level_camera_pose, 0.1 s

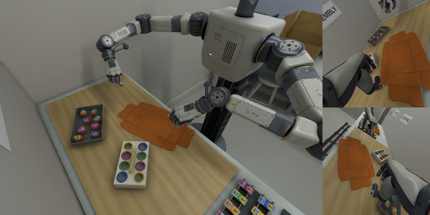R -215 516 675, 8 99 -10, 40 -12 -91, 14, tips 17 27 106, 17 67 107, 6 43 74, -10 40 66, -21 39 60. L 88 540 433, -12 99 2, 99 12 -3, 14, tips 17 -27 106, 17 -67 107, 6 -43 74, -10 -40 66, -21 -39 59. Base. Camera 688, 1 71 70, 100 -2 0
R446629419508599490540488409014t500500500i500500500m500500500r500500500l500500500 L522635358488599502599512497014t500500500i500500500m500500500r500500500l500500500 B500500500

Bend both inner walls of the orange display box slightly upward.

R446638414509599489553486417014r500499500l499500500 L529641358486599502598514489014r500500501l500499500
